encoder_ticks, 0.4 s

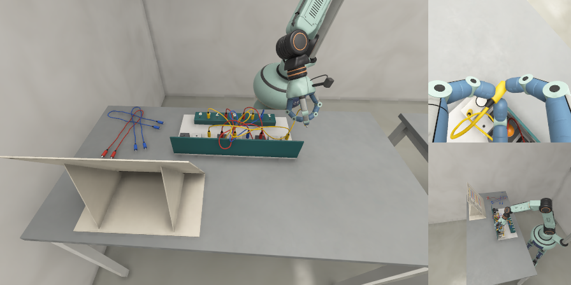R joints 61 15 107 56 46 8, 360 -400 213, 59 -4 -81, -23 -97 -11, 15, tips 0 -15 132, 15 8 140, -12 8 132. Torso joints 255. Base. Camera 644 -931 688, -58 34 -74, 52 85 -2
2743,2214,3268,2685,2572,2138,15,0,-15,132,15,8,140,-12,8,132,255,0,0,2048

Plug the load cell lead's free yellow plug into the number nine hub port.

2890,2234,3222,2612,2716,2381,0,0,-9,129,15,8,141,-7,1,127,255,0,0,2048
